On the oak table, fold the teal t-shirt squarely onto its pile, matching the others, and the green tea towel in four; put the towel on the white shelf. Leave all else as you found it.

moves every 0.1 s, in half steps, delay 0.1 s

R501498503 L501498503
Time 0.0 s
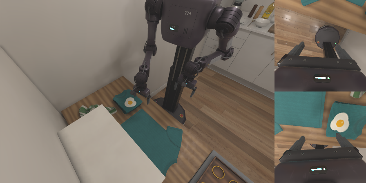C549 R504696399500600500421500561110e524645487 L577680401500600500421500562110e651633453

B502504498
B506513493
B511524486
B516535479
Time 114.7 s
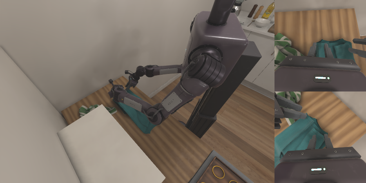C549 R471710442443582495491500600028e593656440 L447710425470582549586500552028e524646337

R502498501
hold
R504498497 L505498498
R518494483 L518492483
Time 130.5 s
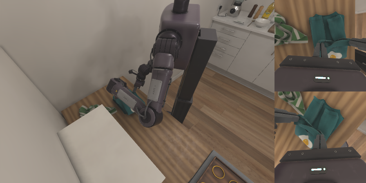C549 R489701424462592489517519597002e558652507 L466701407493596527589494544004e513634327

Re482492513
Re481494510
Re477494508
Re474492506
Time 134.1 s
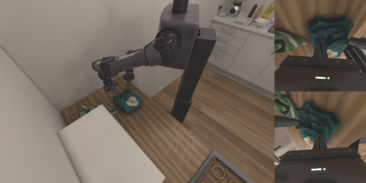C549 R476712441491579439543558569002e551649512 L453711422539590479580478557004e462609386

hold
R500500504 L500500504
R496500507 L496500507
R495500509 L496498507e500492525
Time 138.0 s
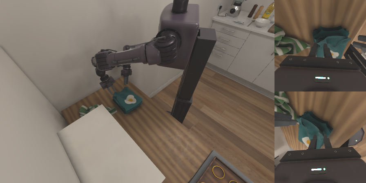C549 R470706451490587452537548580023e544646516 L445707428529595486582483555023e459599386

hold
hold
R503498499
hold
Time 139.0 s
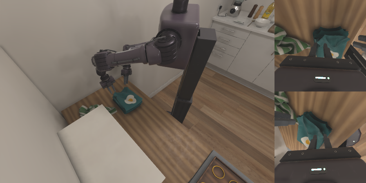C549 R470706451490588453535547581023e544646516 L445706428528595487582484555023e458598385

hold
hold
hold
R505498496504492500503e480492503 L505500496502510501504
R507500492509484500506 L508500493503520504507
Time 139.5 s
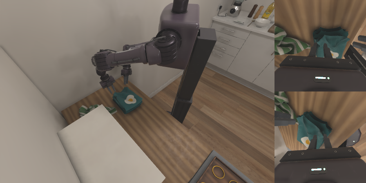C549 R470706451490588453535547581023e544646516 L445706429528595487582484555023e458598385

R506500489510482503500e467486503 L509500491502524505500
R507500488512482504507e467484507 L511498492502524505510
R507500492512482504500e464480508 L511498492504524505500
R508500493510482503504e467480507 L511500492504524505503
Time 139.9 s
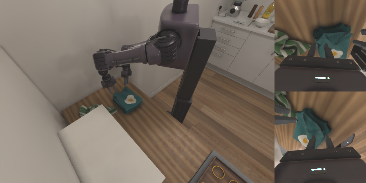C549 R471706449494591459524541588032e538643517 L446706427522596484591486540033e458596384

R508500493510482503500e470484502 L509500491502526505500
R507500490511482506504e470486500 L510500494504526505504
R507500490511480506500e474488497 L510498494504526505500
R507500490511480506504e479490493 L509498491504528505505
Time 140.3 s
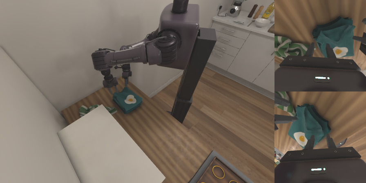C549 R472706447497594466509534593040e532639518 L448707426516597484597488521040e457594381

R508498489510480507500e477486497 L510500494507530504500
R508498489510480507505e474482502 L510500494507532504504
R507498490509480509500e478486499 L509500491507532504500
R507498490509480509504 L509500491507532504504
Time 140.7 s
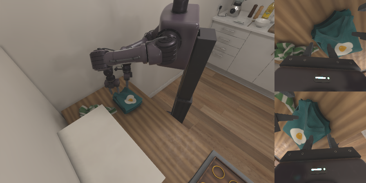C549 R474706445496596473493527596049e527637518 L450707425509599485600491497049e457592378

R508500493509480509500 L511500492507532504500e500498484
R509500491509480509504 L511500492507530504504e502506476
R507498490508480511500 L510500494506530501500e503506474
R507498490508482511503 L508500493506528501503e502500480
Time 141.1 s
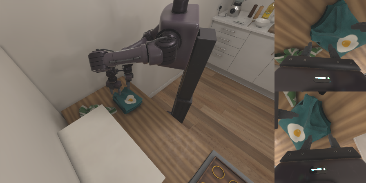C549 R475707443493597478476519595057e525636517 L452707423503599489596494472057e457591373

R508500493507482508500 L510500494506526501500
R507500490505482507503 L510500494506524501503
R507500492504484509500 L510500494504524500500e502502483
R509500491504484509500 L510500494504522500503e502502483
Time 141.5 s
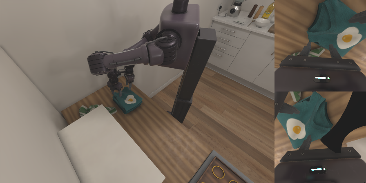C549 R476707441489598482462512592063e524635517 L453707421501600494588497453063e457590369

R509502491506484510500 L510502494504520500500e503506481
R507502490504484509505 L510502494504522500500e506514476
R507502490504484509500 L510502494504520500500e506514481
R508502493504484509500 L510502494503518499504e502502488
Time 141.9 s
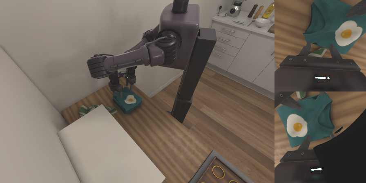C549 R478707439485597484450506586068e523635517 L455708420500600497579498438066e458592364

R508504493502486508500 L510502494503516499500
R506504494501488507500 L507504495502514501500
R506506497500492504500 L505504498502510501500
R505508498501496503503 L505506498502506501500
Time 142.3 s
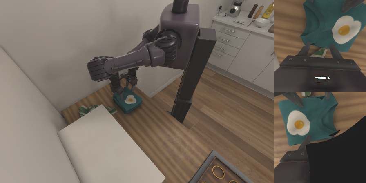C549 R479708437480597484440501580068e524635517 L456709418500600499570500429070e458592361

R503514499 L504514497
R503522499 L503522499
R503530499 L502530501
R502534501 L504534502
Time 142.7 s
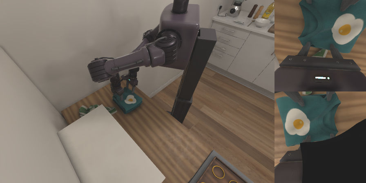C549 R479712437479597485439500579071e524635517 L457712418499600500568501427070e459594362

R502530501 L502530501500500500500
R502522501500500500497 L502522501
R504512502500498500509 L502512501
L501506498
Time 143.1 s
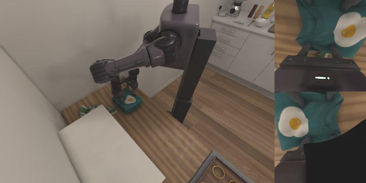C549 R479718437480597484439500579071e525636517 L457719418500600500568500427070e459598364

R505502503500500500500 L499504497
R506502506 L497504496
R508502507 L494502494
R511502508 L493502492
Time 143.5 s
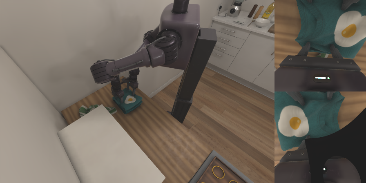C549 R479719437480597484439500579070e525636517 L457719418500600500568500427070e459598364

R511502508 L491504491e505510491
R510502507 L491502491e506512489
R509500505 L494502490e504508493
L494502490
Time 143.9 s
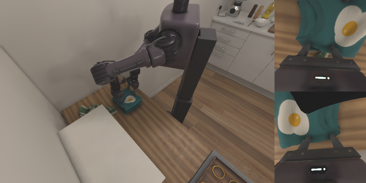C549 R481719439480597484439500579070e527636519 L455719417500600500568500427070e460599362

R504496502 L495498493
R504490502 L497494494
R504482502 L500486496
R502476501 L501476498
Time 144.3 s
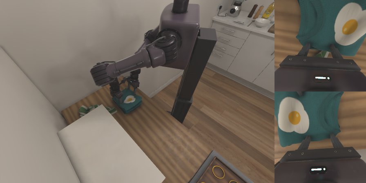C549 R482718439480597484439500579070e527636520 L454719416500600500568500427070e460599361

R502470501 L502468501
R503464499 L501464498
R502460501 L503460499
R503462499e487492500 L502460501
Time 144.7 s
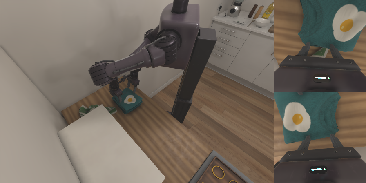C549 R482712439480597484438500579070e527635520 L454712416500600500568500427070e460596358

R502476501 L502476501
hold
hold
hold
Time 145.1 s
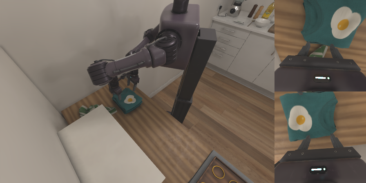C549 R482706439480597484438500579070e525634520 L454707416500600500568500427070e460593356

hold
hold
L504498502
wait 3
R524490472500500500487 L528494474500500500487
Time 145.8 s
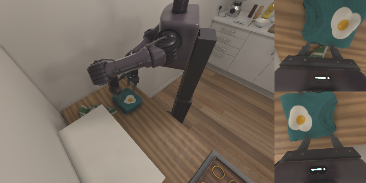C549 R482707439480597484438500579070e525634520 L454707416500600500568500427070e460593357

R546484445500500500477 L554490447500500500477
R551484439 L559490441e518486446
R543490446502500501472 L550492450500500500478
R534494459 L538496464
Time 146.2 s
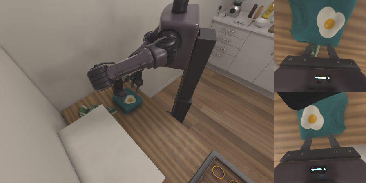C549 R490704428480597484438500579050e525637514 L464706406500600500568500427043e463591348

R521500473 L529500475
R514510483 L522510485
R510520485 L516520491
R507528490 L511528492e505522498
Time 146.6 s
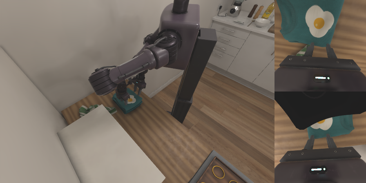C549 R494705422480597485439500579042e525640508 L470707400500600500568500427042e466591342

R504534493 L509534496500500500497
R502536496499500502497 L505534498
R503534499499500502497 L504530502
R504532502 L502528501
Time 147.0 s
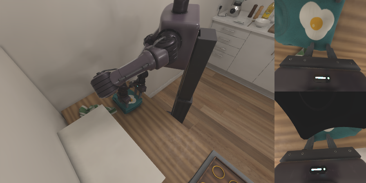C549 R495713420479597485439499579042e525640507 L471715399500600500568500427042e466596342

R501530503 L502528501e504524505
R501524503 L502522501e507524499
R502518501 L502514501e505516498
L502510501
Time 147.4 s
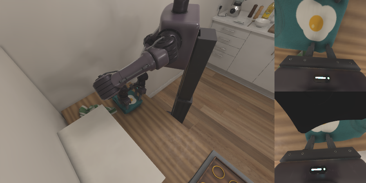C549 R495719420479597484438499579039e525640508 L471719399500600500568500427039e467600343

R504510502
L503510499
R504508502 L503508499
R504502502 L503502499
R503490504 L500492500
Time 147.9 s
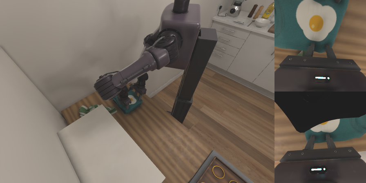C549 R495719420479596484438500579039e524640508 L471720399500600500568500427039e468601342

R504472505e498498504 L500474500
R504454505500500500500e499498502 L500456500
R504440505e502502496 L499442502
R507436504e502504492 L501438503
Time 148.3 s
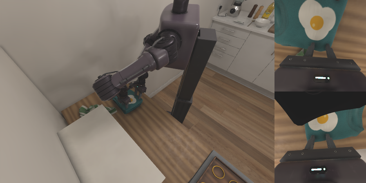C549 R495713421479597484438500579039e525640509 L470714399500600500568500427039e468598340

R505458503 L502460501
hold
hold
L502500501
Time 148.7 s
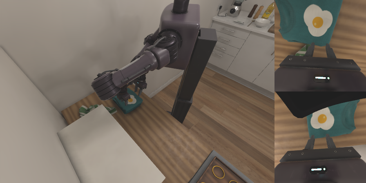C549 R496705422479597484438500579039e525641508 L470706399500600500568500427039e468594338

R502498501 L500500500500502500496
L476500494500504500500
L452504488500506500493
L446510487500508500500
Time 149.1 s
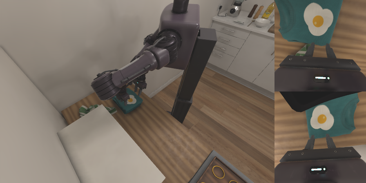C549 R495704422479597484438500579039e525641507 L468706399500600500567500426039e468594338

L449514489499508502500
L461516492499508502500
L472520496500506500497
L480526498500506500500
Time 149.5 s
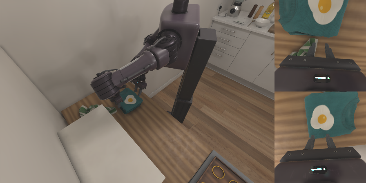C549 R495705421479597484438500579039e525641507 L456709396500600500562500422032e468594339

L486530501502506501500
L489538503502504501500
L492548502499504502500e489520528
L495556502499504502500
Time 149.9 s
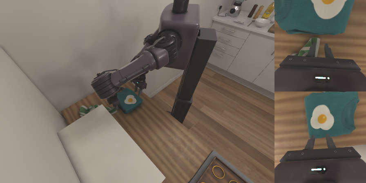C549 R495705422479597484438500579039e525641507 L452717396500600500559500420029e467597342

L496556503500504500500
L502534501
hold
hold
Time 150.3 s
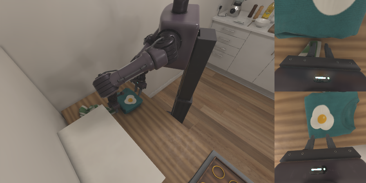C549 R495705422479597484438500579039e525641507 L451728396500600500557500418029e466603348

hold
hold
L501498503
hold
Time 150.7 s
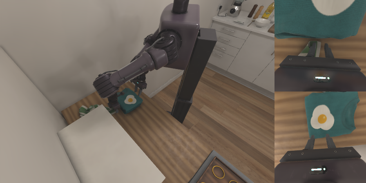C549 R495705421479597484438500579039e525641507 L451728396500600500557500418029e466603347

L501498503
L501498503
hold
L502498501
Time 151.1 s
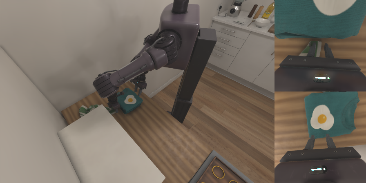C549 R495705422479597484438500579039e525641507 L451728396500600500557500418029e465603348

hold
L502502501
L502510501
L503516499
L501516498
L502512501
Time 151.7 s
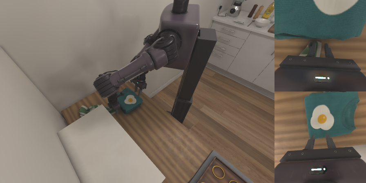C549 R495705422479597484438500579039e525641507 L451730396500600500557500418029e466604349

L502506501
L502502501500500500494
L501500503
L500500504500500500490
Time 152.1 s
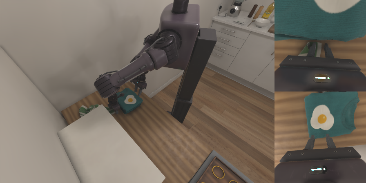C549 R495705422479597484438500579039e525641507 L450732396500600500557500418029e466605349

L500500504
L501500503499500502494
L500500504
L500500504500500500496
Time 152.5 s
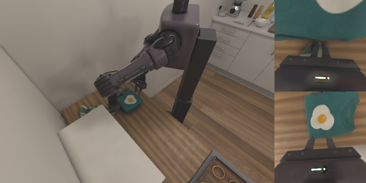C549 R495705422479597484438500579039e525641507 L450732397500600500557500418014e465605350

L500500504
L500500504500500500497
L498500504
L499500502500500500495
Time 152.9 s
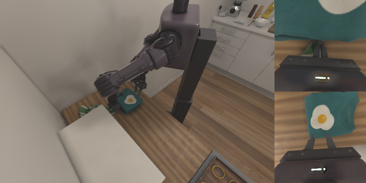C549 R495705422479597484438500579039e525641507 L450732398500600500557501418003e465606351

L500500504
L500500504
hold
hold
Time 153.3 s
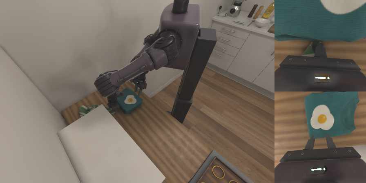C549 R495705421479597484438500579039e525641507 L449732398500600500557500418000e465606351

hold
L502492501
L500478500
L501468498
L501464498
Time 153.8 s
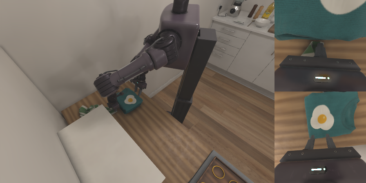C549 R495705422479597484438500579039e525641507 L449730398500600500557500418000e465604350

L501464498
L503466499
L503474499
hold
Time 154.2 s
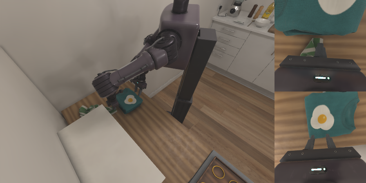C549 R495705421479597484438500579039e525641507 L449722398500600501557501418000e465600346

L502496501
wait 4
L503498499
hold
hold
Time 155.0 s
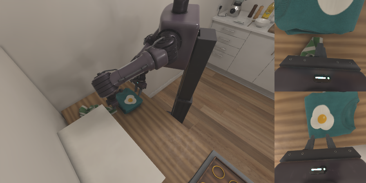C549 R495705422479597484438500579039e525641507 L449721397500600501557501418000e466599345

hold
L505504498500500500515
L508510498501500503526e498500504
L508512498503500504500
L504512500504500502530
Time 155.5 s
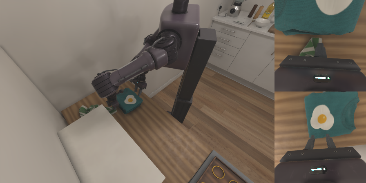C549 R495705422479597484438500579039e525641507 L450723397499600501557502418000e466600345

L505514498502500501500
L504516500502500501500
L502520501
L502522501501500503500
